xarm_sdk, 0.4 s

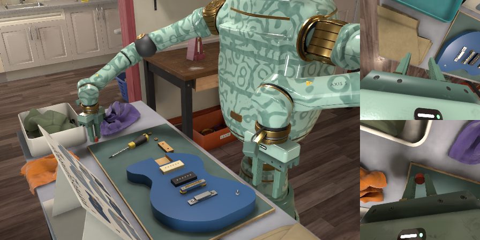R 507 -457 53, 1 -1 -100, -87 -50 -1, 23. L 355 360 264, 0 0 -100, 9 -100 0, 46. Base. Camera 818 800 733, -44 -78 -44, -86 51 -3
right.set_servo_cartesian([507.4, -456.7, 52.9, -179.7, -0.5, -60.2])
right.set_gripper_position(178)
left.set_servo_cartesian([354.7, 360.4, 264.0, -180.0, -0.1, 5.3])
left.set_gripper_position(354)
base.move(0.0, 0.0, 0.0)

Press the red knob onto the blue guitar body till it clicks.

right.set_servo_cartesian([485.5, -408.0, 113.1, -179.7, -0.2, -55.5])
right.set_gripper_position(3)
left.set_servo_cartesian([354.3, 360.4, 264.1, -180.0, -0.1, 5.3])
base.move(-0.1, -0.1, 0.0)
